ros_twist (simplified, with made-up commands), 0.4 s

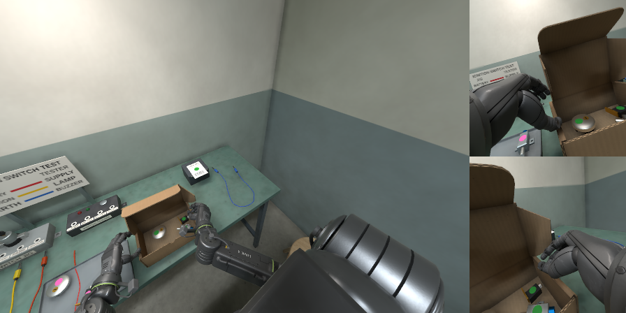R 507 -127 925, 78 31 -55, 49 -85 21, 1, tips 16 31 103, 18 49 106, 3 40 103, -10 46 101, -23 42 91. L 511 84 929, 52 -51 -68, -81 -4 -58, 48, tips 13 -10 104, 17 -71 105, 4 -70 105, -11 -70 102, -23 -71 92. Base. Camera 119 -52 1503, 61 -47 -64, -61 -79 0

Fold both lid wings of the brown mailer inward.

right_twist: {linear: {x: -0.017, y: 0.002, z: 0.075}, angular: {x: 0.42, y: -0.03, z: 0.09}}
right_gripper: {position: 0.021}
right_thumb: {thumb_x: -0.005, thumb_y: -0.019, thumb_z: 0.002}
right_index: {index_x: 0.000, index_y: 0.017, index_z: -0.001}
right_middle: {middle_x: 0.000, middle_y: 0.034, middle_z: 0.005}
right_ring: {ring_x: 0.000, ring_y: 0.022, ring_z: 0.002}
right_little: {little_x: 0.000, little_y: 0.036, little_z: 0.000}
left_twist: {linear: {x: 0.000, y: 0.000, z: -0.002}, angular: {x: 0.00, y: 0.00, z: 0.00}}
left_gripper: {position: 0.028}
left_thumb: {thumb_x: 0.009, thumb_y: -0.064, thumb_z: -0.003}
left_index: {index_x: -0.001, index_y: 0.023, index_z: -0.003}
left_middle: {middle_x: 0.001, middle_y: 0.009, middle_z: -0.001}
left_ring: {ring_x: 0.000, ring_y: 0.000, ring_z: 0.000}
left_little: {little_x: 0.000, little_y: 0.000, little_z: 0.000}
cmd_vel: {linear: {x: 0.000, y: 0.000}, angular: {z: 0.000}}
